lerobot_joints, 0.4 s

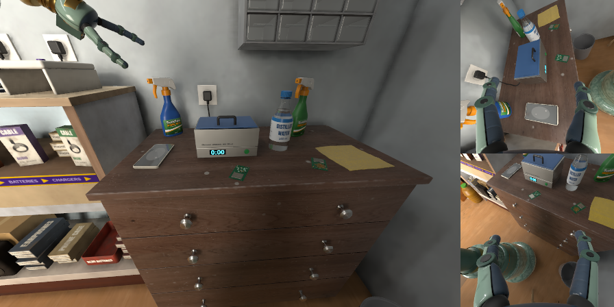R joints 45 45 -27 127 92 -79 74, 341 -58 248, 12 76 -64, 98 -19 -4, 83, tips 0 -50 96, 0 49 97. L joints -19 46 77 115 99 -100 26, 240 425 278, 73 -34 -59, -65 -62 -44, 83, tips 0 50 96, 0 -49 97. Torso joints 387. Camera 101 61 243, 67 58 -47, 66 -76 0
{"right_j1.pos": 45.2, "right_j2.pos": 45.2, "right_j3.pos": -27.5, "right_j4.pos": 126.9, "right_j5.pos": 92.0, "right_j6.pos": -78.7, "right_j7.pos": 74.2, "right_grip.pos": 100, "right_thumb_x.pos": 0.0, "right_thumb_y.pos": -49.5, "right_thumb_z.pos": 96.4, "right_index_x.pos": 0.0, "right_index_y.pos": 49.0, "right_index_z.pos": 96.9, "left_j1.pos": -19.1, "left_j2.pos": 46.0, "left_j3.pos": 77.4, "left_j4.pos": 115.4, "left_j5.pos": 98.9, "left_j6.pos": -99.6, "left_j7.pos": 26.1, "left_grip.pos": 100, "left_thumb_x.pos": 0.0, "left_thumb_y.pos": 49.7, "left_thumb_z.pos": 96.4, "left_index_x.pos": 0.0, "left_index_y.pos": -49.4, "left_index_z.pos": 96.7, "t1.pos": 387.5}

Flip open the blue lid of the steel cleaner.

{"right_j1.pos": 45.0, "right_j2.pos": 45.2, "right_j3.pos": -27.5, "right_j4.pos": 127.0, "right_j5.pos": 91.9, "right_j6.pos": -78.6, "right_j7.pos": 74.2, "right_grip.pos": 100, "right_thumb_x.pos": 0.0, "right_thumb_y.pos": -49.5, "right_thumb_z.pos": 96.5, "right_index_x.pos": 0.0, "right_index_y.pos": 49.0, "right_index_z.pos": 96.9, "left_j1.pos": -19.1, "left_j2.pos": 45.1, "left_j3.pos": 75.8, "left_j4.pos": 117.4, "left_j5.pos": 96.1, "left_j6.pos": -96.8, "left_j7.pos": 29.7, "left_grip.pos": 84, "left_thumb_x.pos": 0.0, "left_thumb_y.pos": 39.6, "left_thumb_z.pos": 97.4, "left_index_x.pos": 0.0, "left_index_y.pos": -39.7, "left_index_z.pos": 98.2, "t1.pos": 387.6}
